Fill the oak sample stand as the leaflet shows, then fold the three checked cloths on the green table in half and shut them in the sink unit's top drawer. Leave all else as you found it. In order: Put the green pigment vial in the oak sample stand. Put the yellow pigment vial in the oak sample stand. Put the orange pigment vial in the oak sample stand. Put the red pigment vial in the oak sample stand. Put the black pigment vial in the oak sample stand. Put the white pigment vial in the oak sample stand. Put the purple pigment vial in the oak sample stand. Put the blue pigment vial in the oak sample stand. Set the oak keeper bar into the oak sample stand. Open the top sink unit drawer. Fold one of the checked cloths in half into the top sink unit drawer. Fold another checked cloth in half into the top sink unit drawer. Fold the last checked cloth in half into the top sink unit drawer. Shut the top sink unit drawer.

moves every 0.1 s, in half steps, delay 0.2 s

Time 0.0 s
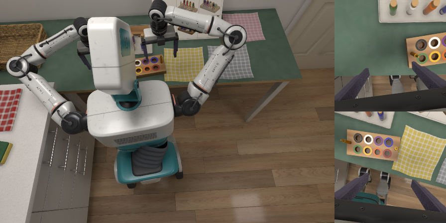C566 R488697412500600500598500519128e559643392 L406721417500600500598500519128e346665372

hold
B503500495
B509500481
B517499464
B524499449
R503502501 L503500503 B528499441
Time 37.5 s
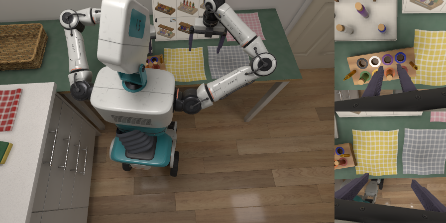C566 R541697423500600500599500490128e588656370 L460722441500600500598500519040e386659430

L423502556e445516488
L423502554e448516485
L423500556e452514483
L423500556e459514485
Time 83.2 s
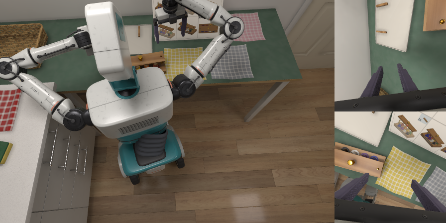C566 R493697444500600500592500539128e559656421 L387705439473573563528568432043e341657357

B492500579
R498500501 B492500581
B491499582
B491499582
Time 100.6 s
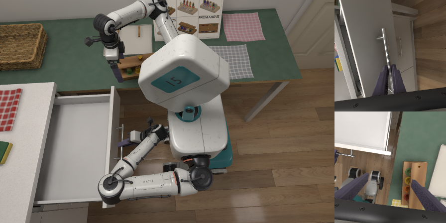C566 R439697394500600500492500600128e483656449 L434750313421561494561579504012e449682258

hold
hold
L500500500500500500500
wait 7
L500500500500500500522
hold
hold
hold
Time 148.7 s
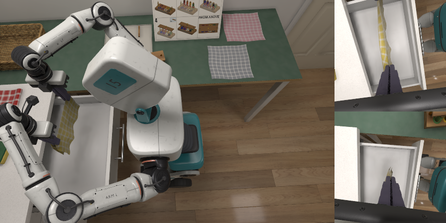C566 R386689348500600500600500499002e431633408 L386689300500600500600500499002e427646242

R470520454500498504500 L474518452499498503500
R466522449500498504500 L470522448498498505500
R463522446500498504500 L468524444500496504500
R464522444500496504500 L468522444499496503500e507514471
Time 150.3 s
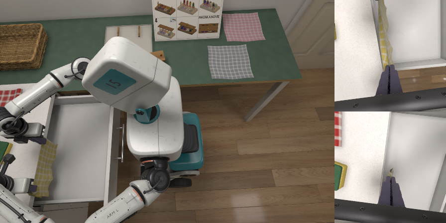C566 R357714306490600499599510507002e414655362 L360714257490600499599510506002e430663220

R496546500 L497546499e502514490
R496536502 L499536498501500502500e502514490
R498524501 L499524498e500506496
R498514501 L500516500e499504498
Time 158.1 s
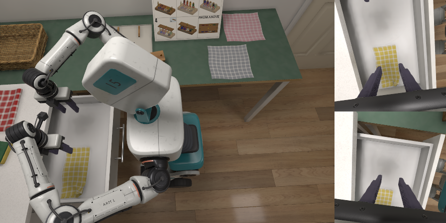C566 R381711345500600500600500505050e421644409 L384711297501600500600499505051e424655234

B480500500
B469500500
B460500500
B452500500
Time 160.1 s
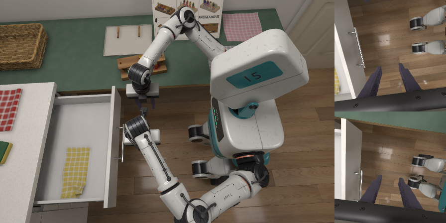C566 R471711350500600500600500506050e511644414 L474711302500600500600500505051e515655239

B498500481
B497500474
B497500468
B497500462
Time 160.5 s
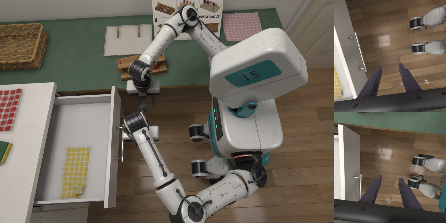C566 R472711355500600500600500501050e514644416 L473711306501600500600499501051e512655242

R501500502 L499500503 B496500457
B495500451
R501500502500502500500 B495500446
B495500441
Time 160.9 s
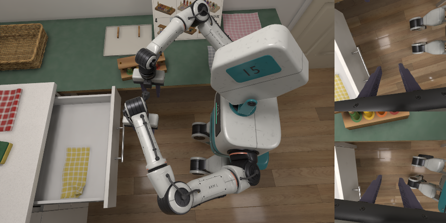C566 R479711371500600500599500487050e530644426 L472711323501600500599499486051e500655254

B495501436
B494501432
B494500429
B494500426
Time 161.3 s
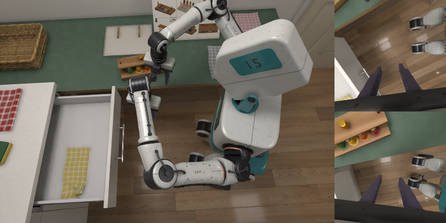C566 R489711389500600499595500469050e546644433 L474711342501600500595499470051e492655267

B494501424
B493501421
B493500420
B493500419
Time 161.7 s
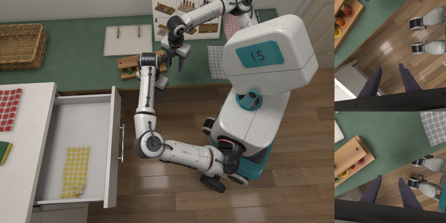C566 R510711411500600499584500445050e580644440 L484711371501600500584499446051e480655296

L501500502 B493501418
B493501418
B493500419
B493500420
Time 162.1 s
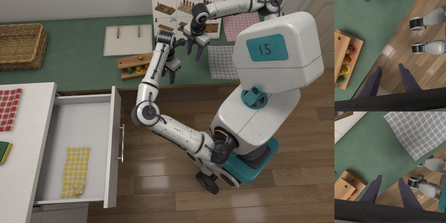C566 R536711427500600499567500426050e611644437 L500711395501600500567499426051e478655324

B494501422
B494501424
B494500427
B494500431
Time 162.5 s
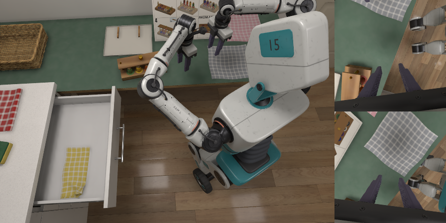C566 R563711436500600499547500412050e639644427 L521711413501600499547499412051e482655350

B494500434
L497500499 B495500438
B495500443
B495501448
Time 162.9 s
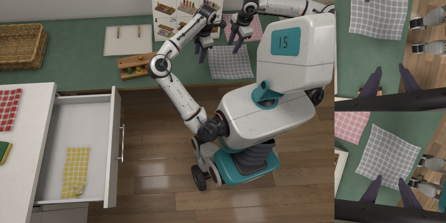C566 R585711438500600500530500405050e655644417 L539711423500600499530499405051e488655366

B496501453
B497500458
R498500501 B497500464
B497500471
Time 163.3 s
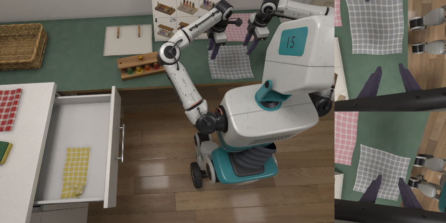C566 R606711436500600500513500401050e673644401 L557711430500600499513499401051e499655384

L497500499 B498500478
B499500484
R498500501 B499500490
L499500498
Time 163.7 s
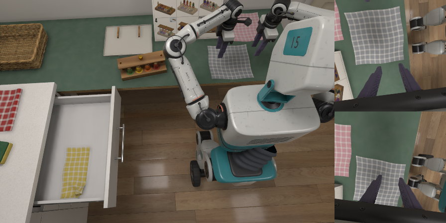C566 R613711434500600500506500400050e677644396 L565711431500600499506499400051e503655389

hold
hold
hold
R501502502 L500502500
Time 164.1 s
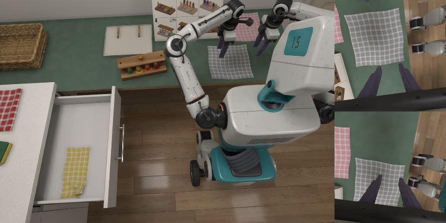C566 R614711434500600500505500400050e678644394 L566711431500600499505499400051e504655390

R500514506 L499514507
R502528514 L496528517
R504546524 L496544526
R504556531500502500500 L494556533500502500500
R503562533 L493562535
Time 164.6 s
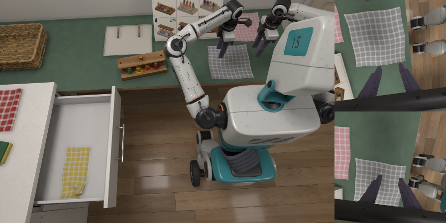C566 R615715436500600500505500400050e678646396 L566716434500600499505499400051e504659392

R505562533 L492562534503502501500e504524514
R505562528502502499500 L493562531e505522511
R503564523 L496562526
R500562515e495522513 L496562517
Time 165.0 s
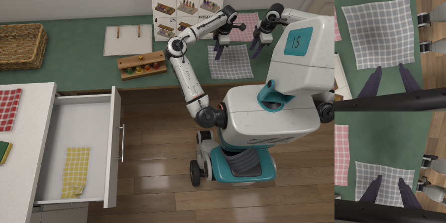C566 R616729443500600499504499400050e677653401 L564729441500600500504500400051e505665396

R501556508e496516510 L499558509
R501546502 L499548503
R500536500 L500536500
R500526500 L500524500
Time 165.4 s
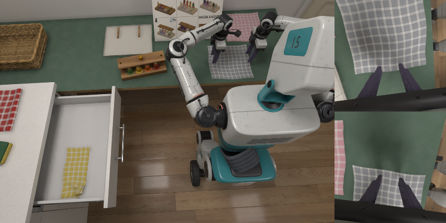C566 R616741446500600500503500400050e676657404 L564741444500600500504500400051e505670397

R500514500 L500514500
R500506500
hold
L500500500
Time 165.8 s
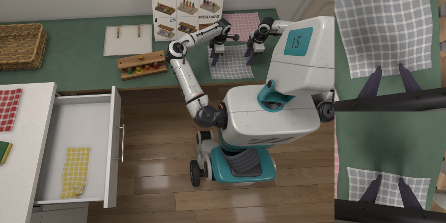C566 R616748446500600500503500400050e676659405 L564748444500600500504500400051e505673398

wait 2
R500502500 L500502500
R500504500 L500506500
L500508500
R500504500 L500508500
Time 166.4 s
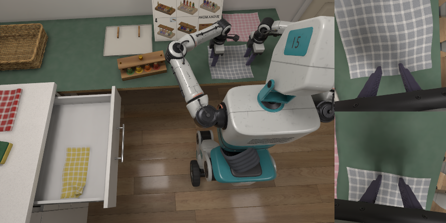C566 R616748446500600500503500400050e676660405 L564748444500600500504500400051e505673398

L500510500
R500506500
L500508500
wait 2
R500508500500500500495 L500508500500500500494
hold
R500506500 L500506500
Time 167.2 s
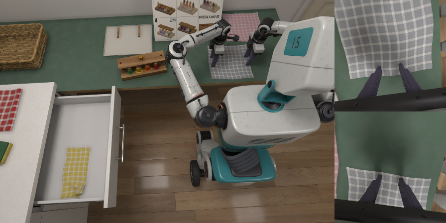C566 R616748446500600500503500400050e676660405 L564748444500600500504500400051e505673398

hold
R501506502500500500494 L498508501500500500494
hold
R501506502500500500493 L498508501500500500493
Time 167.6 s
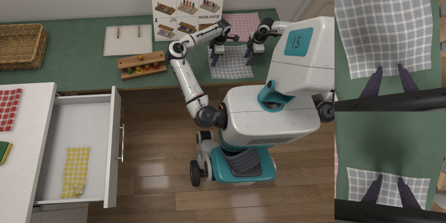C566 R616748446500600500503500400046e676660405 L564748444500600500504500400046e505673398

hold
R501508502500500500494 L499508503500500500494
hold
R501506502500500500493 L498508501500500500493
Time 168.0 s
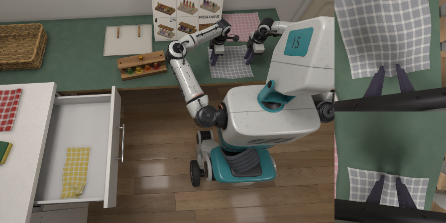C566 R616748446500600500503500400028e676660405 L564748444500600500504500400029e505673398

hold
R501508502500500500493 L500508500500500500493
hold
R501506502500500500494 L499508503500502500494
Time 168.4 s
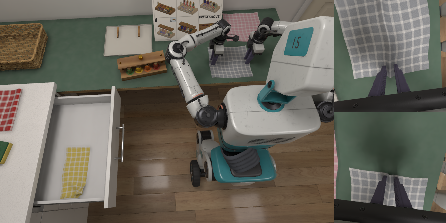C566 R616748446500600500503500400016e676660405 L564748444500600500504500400016e505673398

hold
R501506502500500500497 L498508501500500500497
hold
R501508502500500500495 L500508500498500501495
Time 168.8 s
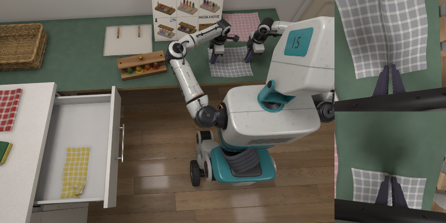C566 R616748446500600500503500400004e676660405 L564748444500600501503501400005e504673398

hold
L500510500
R501506502
hold
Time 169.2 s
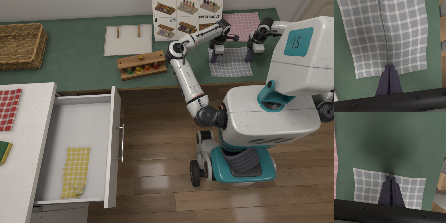C566 R616748446500600500503500400003e676660405 L564748444500600500503500400002e505673398

hold
R501504502 L500506500
R501498502 L500502500
R501490502 L500494500
R500480500 L500482500
R500470500 L500470500
R500462500 L500462500
R500458500 L500458500
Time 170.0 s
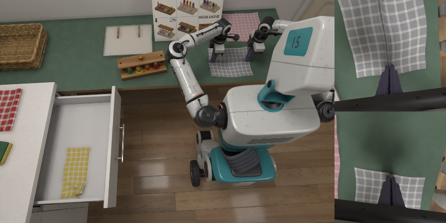C566 R616745446500600500503500400003e676658404 L564745444500600500503500400002e505672398

R500456500 L500456500
R500454500 L500454500
R500454500 L500454500e506474493
R500456500 L500456500
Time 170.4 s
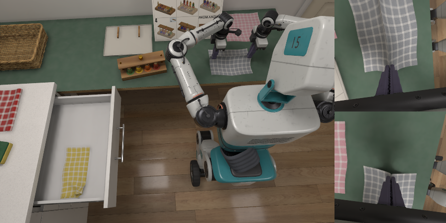C566 R616737446500600500503500400003e676656403 L564737445500600500503500400002e505669397

R500456500 L500456500
R500456500 L500456500
R500454500e493478488 L500454500
R501454497 L499454498
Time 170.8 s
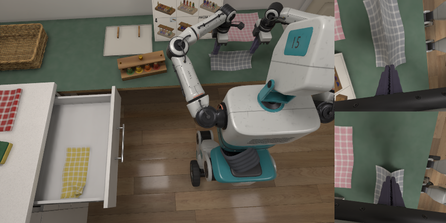C566 R616725446500600500503500400003e676652401 L564726444500600500503500400002e507663396

R500454496 L500456494
R501456493 L501456491
R501456491 L500456489e504476490
R501458487 L501456487500498500500e504474488
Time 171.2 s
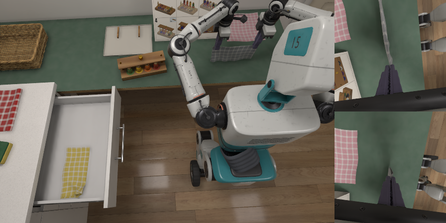C566 R616715446500600500503500400003e675647398 L564715444500600500503500400002e508659395

R502458484500498500500 L501458482
R501460482 L500460478
R500460478 L501460476500498500500
R502462478499498498500 L501460476
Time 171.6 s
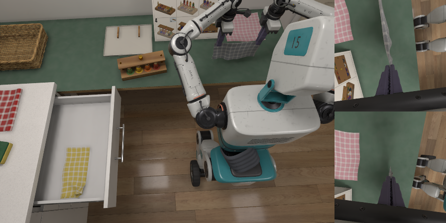C566 R616705442500600500504500400003e675644395 L564706440500600500504500400002e508654392

R502462478 L501462476
R502462478 L501462476498498501500
R502464478500498500500 L501464476e503478486
R501470482 L502470480e502476484
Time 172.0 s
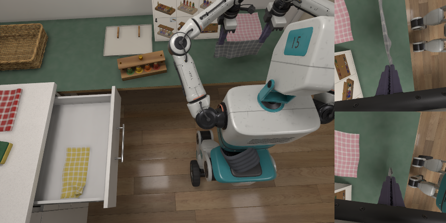C566 R616696437500600500505500400003e676640392 L564697435500600500505500400002e508651389

R501476487 L500476485e500480485
R501484491 L500484489e501484487
R500490494 L500490494e502486488
hold
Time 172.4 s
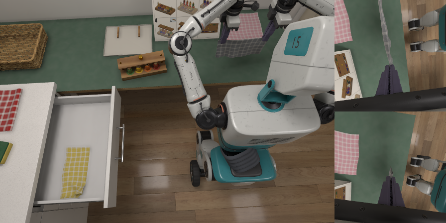C566 R617690434500600500506500400003e676638390 L564690431500600500506500400002e508646386

hold
hold
hold
hold
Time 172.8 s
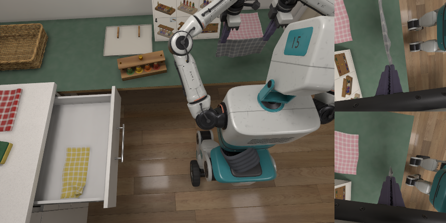C566 R617689433500600500506500400003e676638390 L564689430500600500506500400002e508645385

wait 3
B500500502
B501500507
B502500513
L500500500 B503500520
L500500500500498500500 B504500527
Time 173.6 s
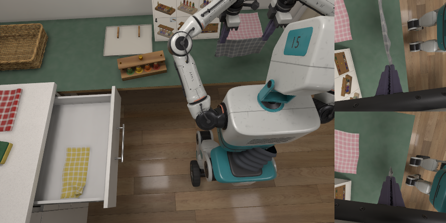C566 R614689434500600500508500400003e674638392 L562689430500600500508500400002e507645384

B506500533
R498500501 L497500499 B507500539
B507500544
R498500501500498500500 B507501550
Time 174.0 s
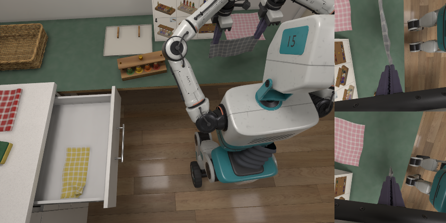C566 R603689438500600500518500402002e666638402 L551690428500600500519500402002e501645377

B508501555
B509501560
B510500564
R499500498 B511500568
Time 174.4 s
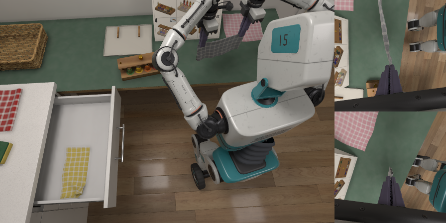C566 R582689441500600500535500406002e651638416 L532689422500600500535500406002e492645363

B512501572
B512501575
L497500499 B512501577
B512501579
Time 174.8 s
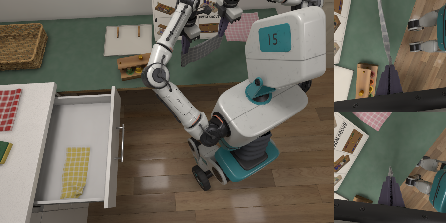C566 R558689440500600500552500415002e634638427 L514689412500600500552500415002e486645349

B512501581
B513501582
B513501582
B513501581
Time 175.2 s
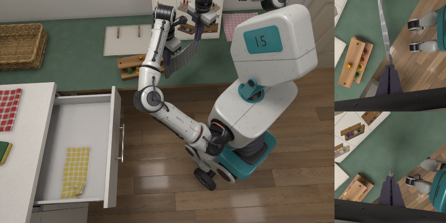C566 R525689430500600500574500433002e598638440 L490689391500600500574500433002e481645320

B512501581
B512501580
B512501578
B512501575
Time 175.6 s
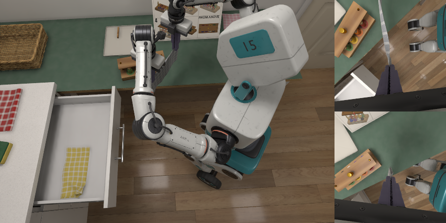C566 R502689416500600500587500451002e574638442 L476689371500600500587500451002e482645302

B512500573
B511500570
B510501566
B509501562
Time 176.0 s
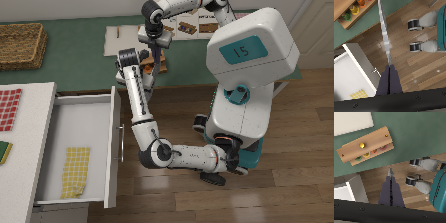C566 R479689395500600500597500475002e539638437 L466689344500600500597500475002e491645277

B509500557
R501500502 B508500552
L501500502 B507501547
B507501541
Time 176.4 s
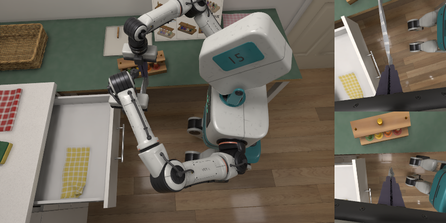C566 R468689378500600500600500491002e523638431 L464689326500600500600500491002e498645265

L500500500 B506500535
R499500503 B505500529
B503500523
B502500517
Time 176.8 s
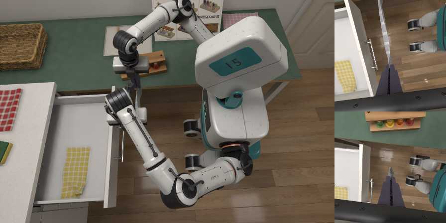C566 R461689364500600500600500504002e506638422 L464690311500600500600500504002e507645254

R501500502 L501500502 B501500510
B502500503
B507500500
L498500501 B517500500
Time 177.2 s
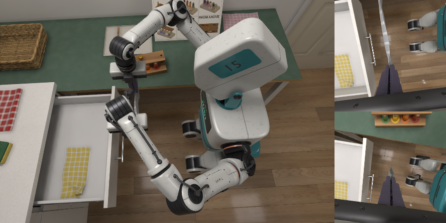C566 R460689360500600500600500508002e503638420 L464690307500600500600500508002e509645252

B529500500
B539500500
B547500500
B554500500
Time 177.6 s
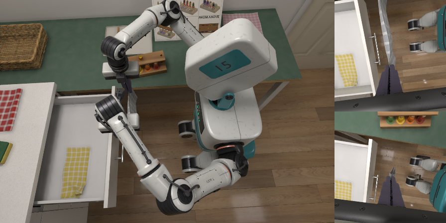C566 R451689359500600500600500508002e496638419 L455689307500600500600500508002e502645252

B560500500
B563500500
B564500500
B563500500
